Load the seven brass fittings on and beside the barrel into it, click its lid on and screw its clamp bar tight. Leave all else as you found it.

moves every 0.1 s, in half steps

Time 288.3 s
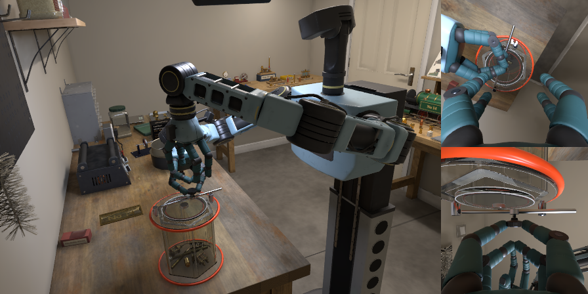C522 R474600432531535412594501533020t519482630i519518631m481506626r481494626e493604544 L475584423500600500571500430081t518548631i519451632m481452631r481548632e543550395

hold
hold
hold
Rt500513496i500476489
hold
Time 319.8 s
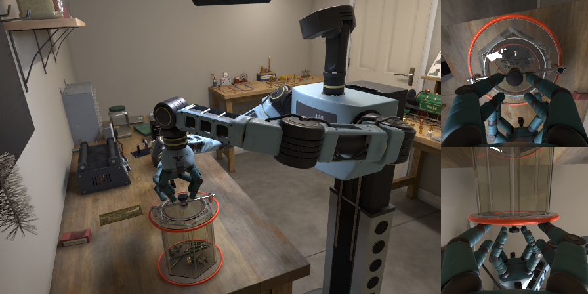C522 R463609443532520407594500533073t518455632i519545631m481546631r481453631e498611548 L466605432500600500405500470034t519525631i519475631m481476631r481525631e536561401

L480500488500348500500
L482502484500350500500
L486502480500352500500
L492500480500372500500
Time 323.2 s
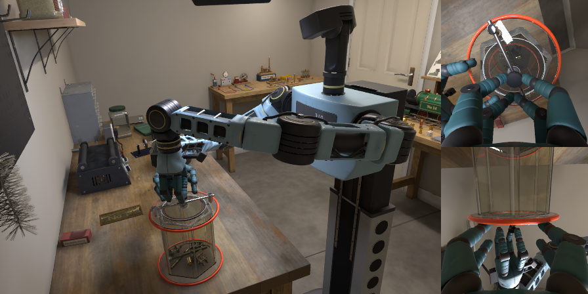C522 R463609443532520407594500533073t518455632i519545631m481546631r481453631e498611548 L463605428500600500493500400018t519517629i519483630m481495630r481504631e536561404

L502498504500530500500t500484494i500529485m500528481r500471480
L504498508500558502500t500490497i500520491m500520489r500479488
L506500512500590500500t500491498i500519492m500519490r500480489
L510500514500612500500t500490497
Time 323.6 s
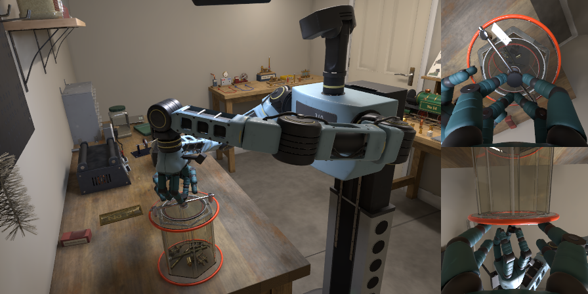C522 R463609443532520407594500533074t518455632i519545631m481546631r481453631e498611548 L464605428500600500475500403020t519518630i519482630m481494631r481505631e536561403

L512500516498626500500t500486495i500523490m500523486r500476485
L516500514500630500500t500483493i500526487m500527483r500472482
L518500510500630500500t500480492i500530484m500530479r500469478
L520500506500630500500t500478490i500533480m500534475r500466474
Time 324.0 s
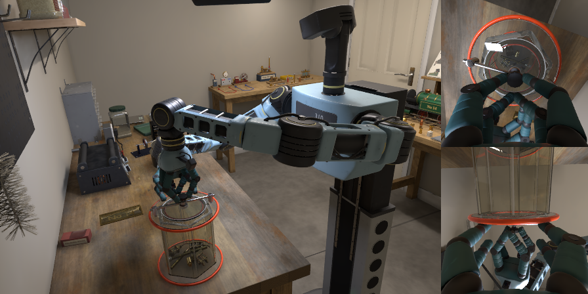C522 R463609443532520407594500533074t518455632i519545631m481546631r481453631e498611548 L465605431500600500420500440019t519518630i519483630m481494631r481504631e536561402

L522500504500630500500t500476488i500537477m500536471r500463470
L522500502500632500500t500475487i500538475m500538469r500462468
L522500496500632500500e510496480
L520498494500632500500t499476488
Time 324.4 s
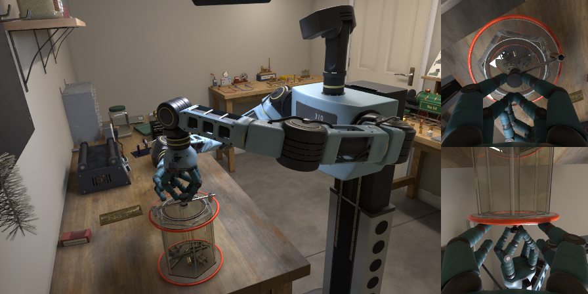C522 R463609443532520407594500533074t518455632i519545631m481546631r481453631e498611548 L469605432500600500400500508018t519517629i519483630m481495631r481504631e537562399

L520498490498632500500
L518498486498632500500
L516498484500632500500
L512498480500630500500
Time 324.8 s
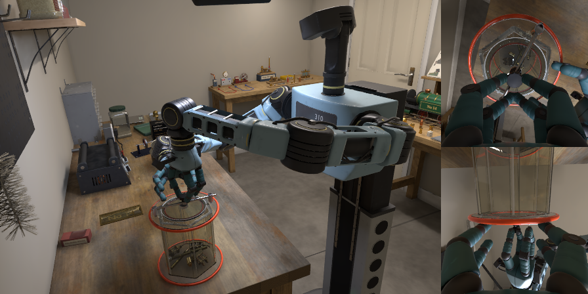C522 R463609443532520407594500533074t518455632i519545631m481546631r481453631e498611548 L472605430500600500438500578018t518517629i519483630m481495631r481504631e539562395

L510498478500630500500
L506498478498630500500
L502498476498632500500
L500498478498620500500
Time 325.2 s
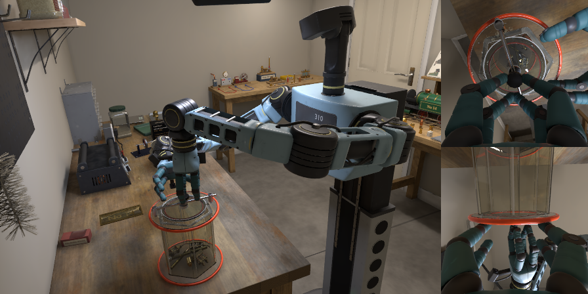C522 R463609443532520407594500533074t518455632i519545631m481546631r481453631e498612548 L473605428500600500495500600018t518517629i519483630m481495631r481504631e540563393

L498498480500602500500
L498498484500572500500
hold
L500498492500518500500
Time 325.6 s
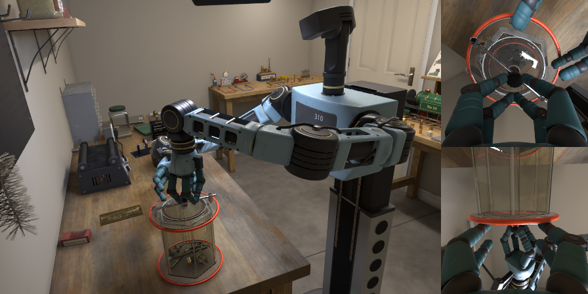C522 R463609443532519407594500533074t518455632i519545631m481546631r481453631e498612548 L472605425500600500549500587018t519517629i519483630m481495631r481504631e541564392

hold
hold
hold
Lt500481492i500531483m500530479r500469478
Lt500493498i500511496m500511494r500489494
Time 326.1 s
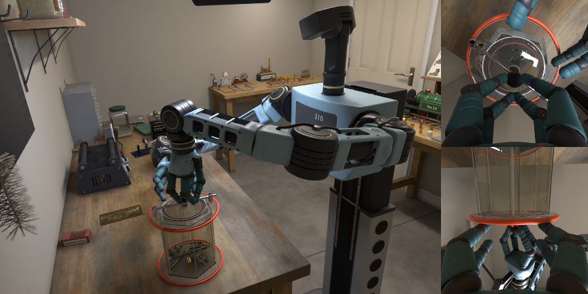C522 R463609443532519407594500533074t518455632i519545631m481546631r481453631e498612548 L472605425500600500552500585018t519518629i519483630m481495631r481504631e540564393

Lt500501500i500499500m500499500r500501500
Lt500503500i500497500m500497500r500503500
Lt500504500i500495500m500495500r500505500
Lt499509500i500490500m500483500r500518500
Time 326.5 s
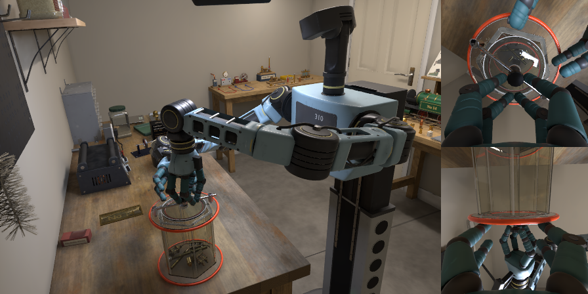C522 R463609443532520407594500533074t518455632i519545631m481546631r481453631e498612548 L472605425500600500552500586026t519522630i519480630m481491631r481507631e541563392

Lt499510500i500494500
Lt500506501i500498500
L502500500500496500500t500498501
L504500502500476500500t500495501r500503500
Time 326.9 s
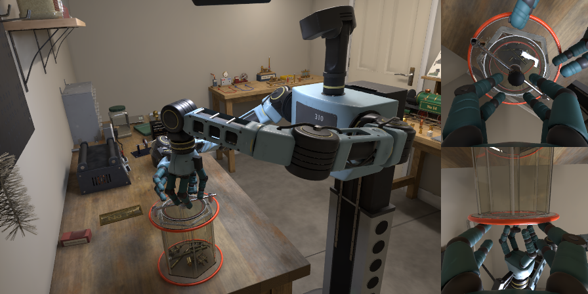C522 R463609443532520407594500533074t518455632i519545631m481546631r481453631e498611548 L472605425500600500551500586039t519530631i519475631m481476631r481524631e541563392

L508500506500458500500
L508500506500458500500
Lt500499500
hold
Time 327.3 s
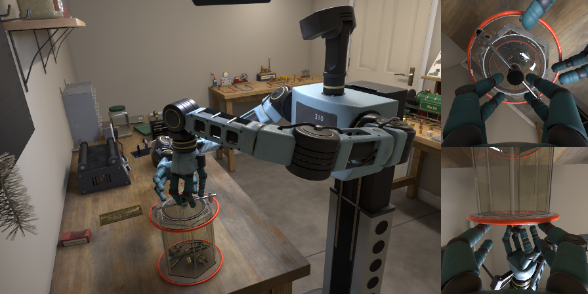C522 R463609443532520407594500533074t518455632i519545631m481546631r481453631e498611548 L473605426500600500534500594034t518525631i519475631m481475631r481525631e541563392

hold
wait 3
L500502500
L498502500
hold
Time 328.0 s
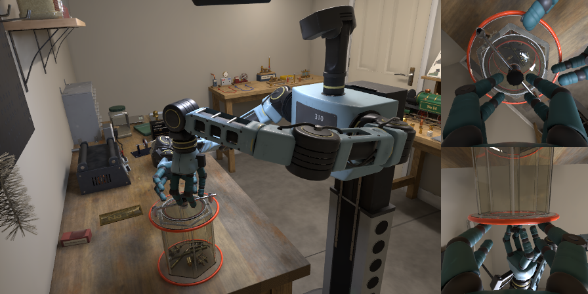C522 R463609443532520407594500533074t518455632i519545631m481546631r481453631e498611548 L473605426500600500532500595034t518525631i519475631m481475631r481525631e541563392

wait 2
Lt500499500i500499501m500501500r500499500
L502500500t500495499i500507499m500508498r500492498
Lt500495500i500504500m500505500r500495500
Lt500495500i500505500m500505500r500495500
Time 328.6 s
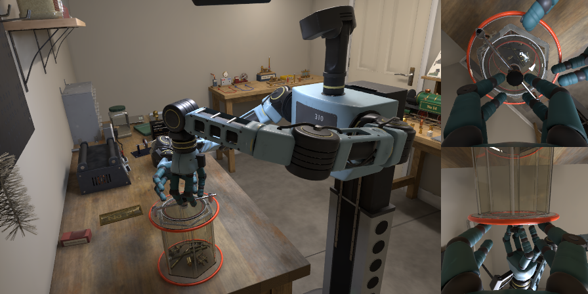C522 R463609443532520407594500533074t518455632i519545631m481546631r481453631e498611548 L473605426500600500532500595027t518522631i519479631m481480630r481520631e541563392

Lt500496501i500504501m500503501r500496501
Lt500495500m500504500r500495500
Lt500500499i500499500m500505500r500495500
Lt500501499i500499499m500505500r500495500
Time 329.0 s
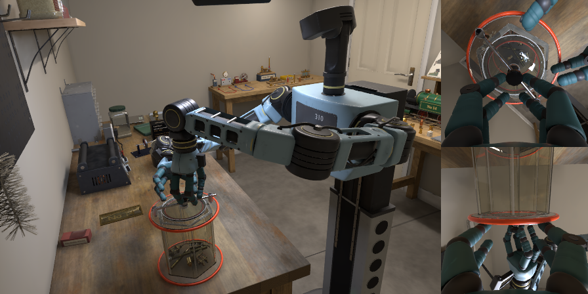C522 R463609443532520407594500533074t518455632i519545631m481546631r481453631e498611548 L473605426500600500532500595023t518519632i519480632m481484631r481516631e541563392

Lm500505500r500495500
Lm500505500r500495500
Lm500505500r500495500
Lm500505500r500495500
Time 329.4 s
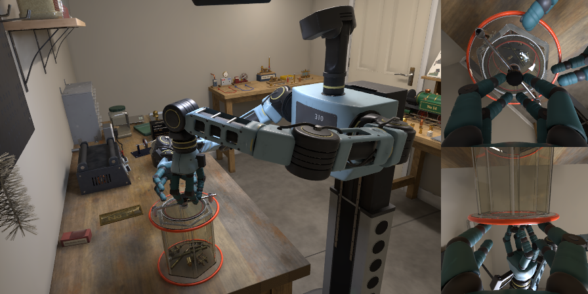C522 R463609443532520407594500533074t518455632i519545631m481546631r481453631e498611548 L473605426500600500532500595025t518520631i519479631m481490631r481509631e541563392

Li500499500m500505500r500495500
Lm500505500r500495500
Lt500490497i500515495m500514493r500485493
Lt500479491i500531485m500528481r500471480
Lt500472485i500540475m500537469r500463468
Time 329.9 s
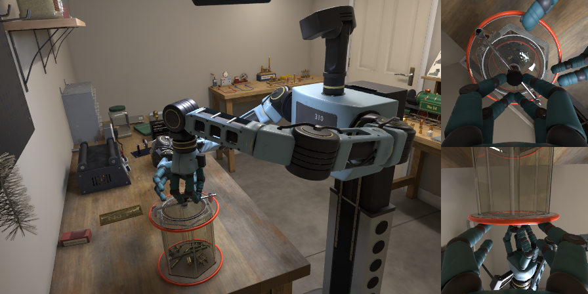C522 R463609443532520407594500533074t518455632i519545631m481546631r481453631e498611548 L473605426500600500532500595020t518518630i519482630m481495631r481505631e541563392

L500500500500502500500t500473486i500539476
L500500498500508500500r500464470
L500500496500514500500
L500500496500514500500
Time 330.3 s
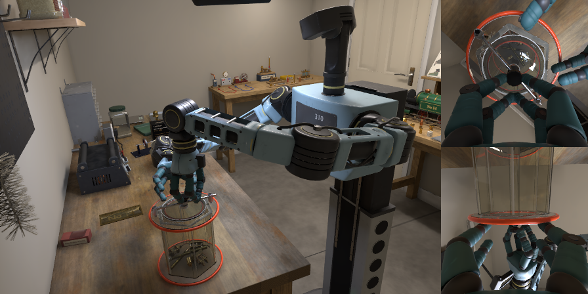C522 R463609443532520407594500533074t518455632i519545631m481546631r481453631e498611548 L473605426500600500534500594018t518517630i519482630m481495630r481504630e541563392

hold
hold
hold
hold
L500500498500508500500
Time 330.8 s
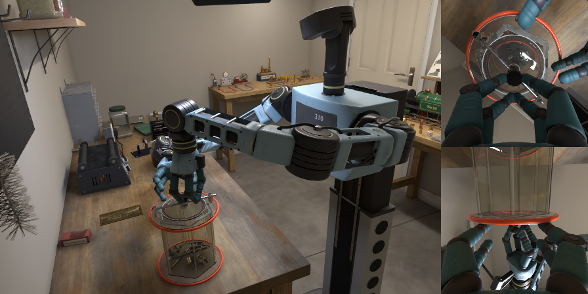C522 R463609443532520407594500533074t518455632i519545631m481546631r481453631e498611548 L473605426500600500539500592018t519517630i519482630m481495630r481504630e541563392

L498500496500516500500
L498500496500526500500
L496500494500534500500
L496500494500534500500
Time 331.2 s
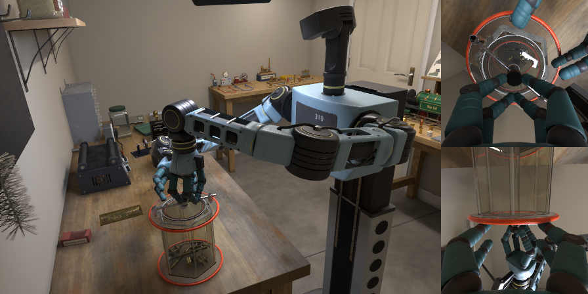C522 R463609443532520407594500533074t518455632i519545631m481546631r481453631e498611548 L473605425500600500549500587018t519517630i519482630m481495630r481504630e541564392

L498500494500530500500
L498500496
hold
hold
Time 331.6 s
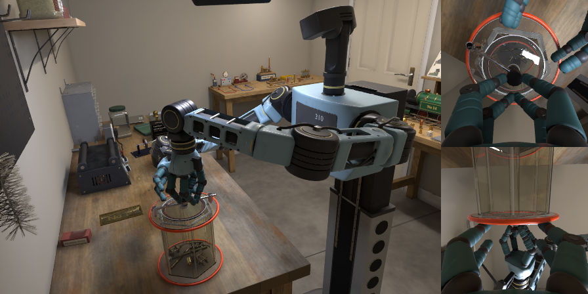C522 R463609443532520407594500533074t518455632i519545631m481546631r481453631e498611548 L472605425500600499559501580018t519517630i519482630m481495630r481504630e540564393

hold
hold
L498500498502508500500
L498500498502516500500
L496500496500528500500
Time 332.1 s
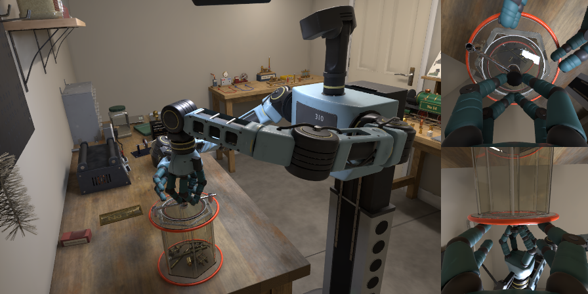C522 R463609443532520407594500533074t518455632i519545631m481546631r481453631e498611548 L472605425500600500562500579018t519517630i519482630m481495630r481504630e540564393

L496500496500534500500
L496500496500534500500
L496500496500530500500
L496500498500520500500
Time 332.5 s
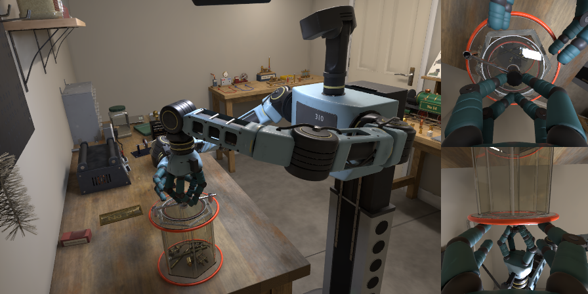C522 R463609443532520407594500533074t518455632i519545631m481546631r481453631e498611548 L472605424500600500574500567018t519517630i519482630m481495630r481504630e540564393

L498500498
hold
hold
hold
L498500500500506500500
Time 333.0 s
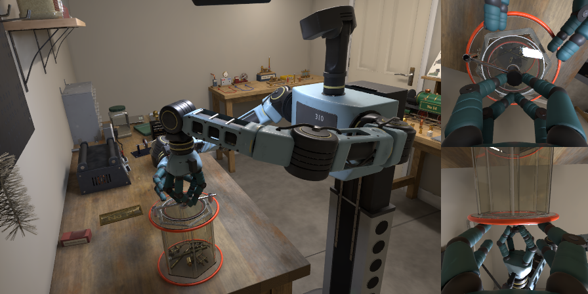C522 R463609443532520407594500533074t518455632i519545631m481546631r481453631e498611548 L472605424500600499577500564018t519517630i519482630m481495630r481504630e540564393

L498500498500512500500
L496500498500520500500
L496500498502526500500t499474487i501539475
L496500498502526500500
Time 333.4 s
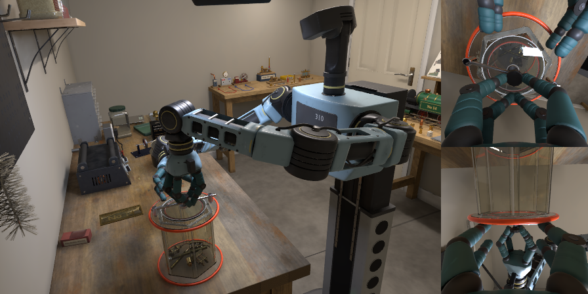C522 R463609443532520407594500533074t518455632i519545631m481546631r481453631e498611548 L471605424500600500583500556019t519517630i519482630m481495630r481504630e540564393

L496500498500522500500
L498500498500514500500
hold
hold
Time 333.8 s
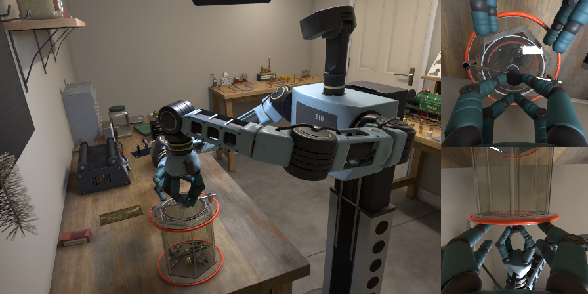C522 R463609443532520407594500533074t518455632i519545631m481546631r481453631e498611548 L471605423500600500587500550019t519517630i519482630m481495630r481504630e540564393

hold
L498500500500508500500
L498500500500512500500
L496500500500520500500
L494500500500526500500
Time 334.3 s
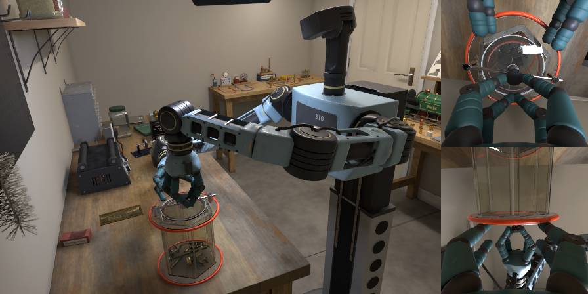C522 R463609443532520407594500533074t518455632i519545631m481546631r481453631e498611548 L471605423500600500589500546018t519517630i519482630m481495630r481504630e540564393

L494500502500526500500i501539475
L496500502500522500500i501539475
L498500504500516500500i501539475
Li501539475
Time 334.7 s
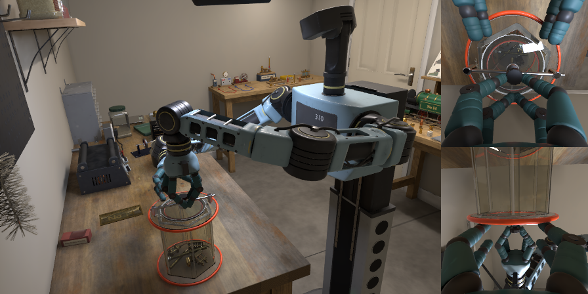C522 R462609443532520407595500533074t518455631i519545631m481546631r481453631e498611548 L470605423500600500594500535018t518517630i519483630m481495630r481504630e540564394

Li501539475
Li501539475
Li501539475
Li501539475
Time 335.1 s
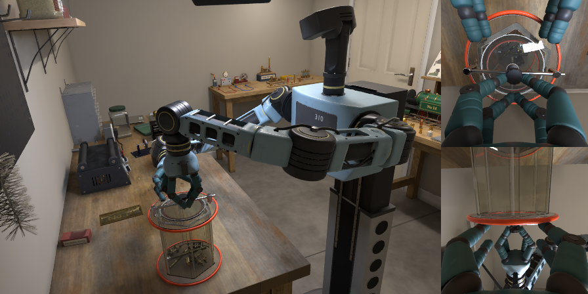C522 R462609443532520407595500532075t518454631i519545631m481546631r481453631e498611548 L470605422500600500594500533018t518516630i519482630m481495630r481504630e540564394

Lt500487495i501522490m500521488r500479487
Lt500501500i500501500m500501500r500501500
Lt500502500i500498500m500498500r500502500
Lt500504500i500497500m500496500r500503500
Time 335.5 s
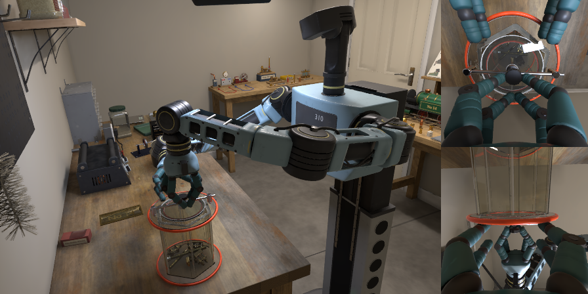C522 R462609443532520407595500533075t518454631i519545631m481546631r481453631e498611548 L470605423500600500594500533022t519518630i519479631m481494631r481507631e539564394

Lt500511501i500491500m500484500r500515500
Lt500512501i500488500m500480500r500520500
Lt500507501
Lt500501500i500498500
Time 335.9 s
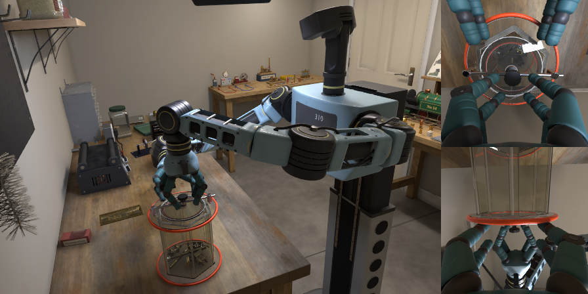C522 R462609443532520407595500533075t518454631i519545631m481546631r481453631e498612548 L470605423500600500595500532045t519529631i519468631m481475631r481525631e539564394

Lt500499500i500503500
Lm500498500r500502500
R502508498 L500494500
R502504498 L500484500
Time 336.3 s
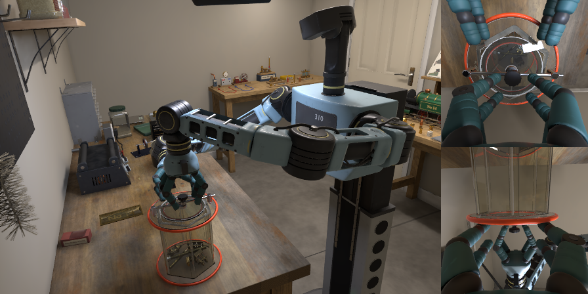C522 R462609443532520407595500533075t518454631i519545631m481546631r481453631e498612548 L470605423500600500595500532040t519528631i519471631m481472631r481527631e539564394

R500492504 L504466496t500501500i500500501m500498500r500502500
R498474512 L510442490i500499500
R490454534 L526428474t500506500i500495500m500494500r500506500
R481438566 L548424455i500495500
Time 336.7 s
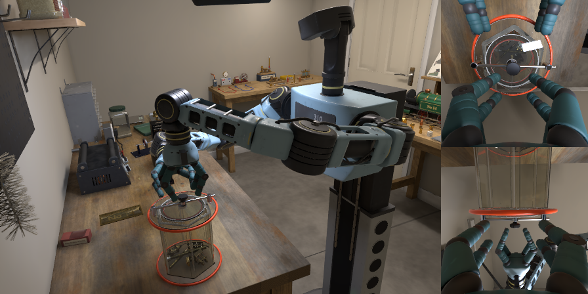C522 R461606445532521408594500533077t519453631i519546631m481546631r481453631e497610549 L470598422500600500595500532044t519530631i519470631m481470631r481530631e540561394

R473436594t500499500i500502500m500502500r500499500 L573432433t500510500i500490500m500490500r500510500e557464435
R469436608 L591446413e579462417
R469444598 L601458401t500510500i500489500m500490500r500511500e591468413
R475456578 L603466397t500508500i500491500m500491500r500509500e599474417
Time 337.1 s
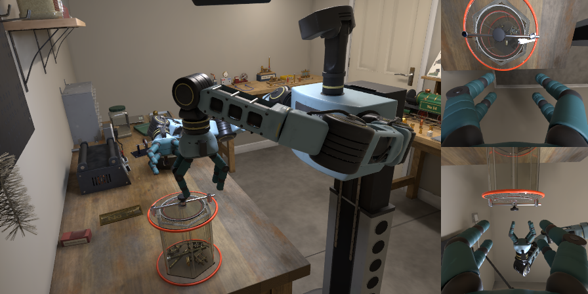C522 R456595462532521407595500532079t519452631i519548631m481548632r481453631e497605557 L485588408499600499595501532067t519542631i519459631m481459631r481541631e551555382

R483472550 L593472407t500508500i500491500m500491500r500509500e593480433
R494484528 L575478427e573486453
L553486451
L528492474
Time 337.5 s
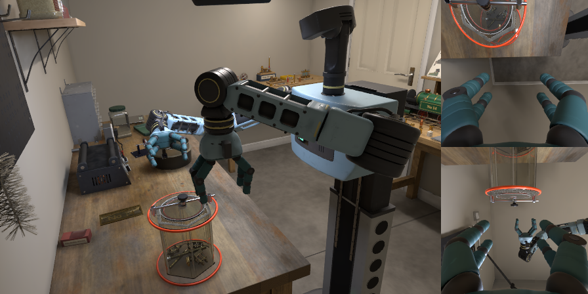C522 R454593466532521408594500533079t519452631i519548631m481548632r481453631e497603560 L496584397499600500595501532080t519548631i519452631m481452631r481548631e564552372

hold
hold
R502500500
hold
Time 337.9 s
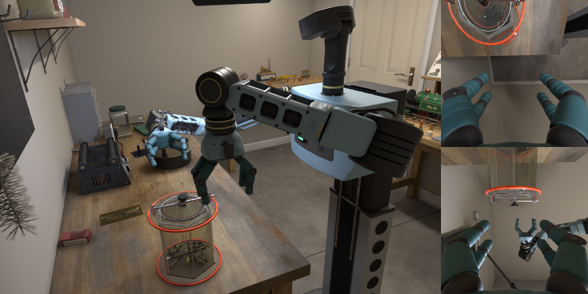C522 R454593467532521408594500533079t519452631i519548631m481548632r481453631e497603560 L496584396500600500595500532080t519548631i519452631m481452631r481548631e566552372

hold
hold
L504498500
L504498502
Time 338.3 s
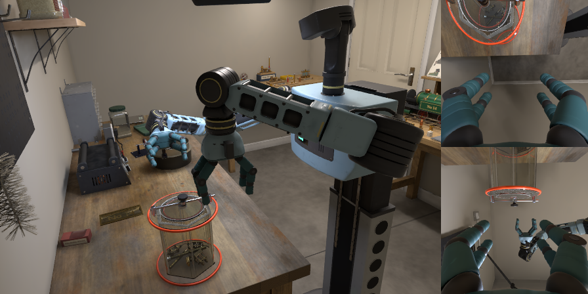C522 R454593466532521408594500533079t519452631i519548631m481548632r481453631e497603560 L496584396500600500595500532080t519548631i519452631m481452631r481548631e566552372

hold
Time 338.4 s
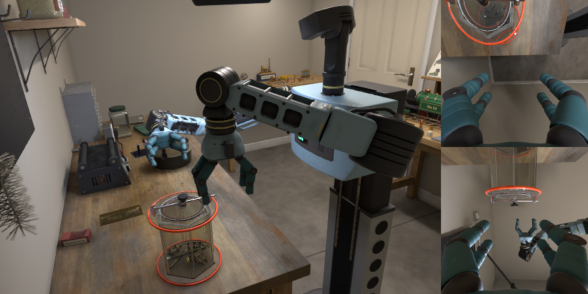C522 R454593466532521408594500533079t519452631i519548631m481548632r481453631e497603560 L496584396500600500595500532080t519548631i519452631m481452631r481548631e566552372

hold
hold
L504500500
done
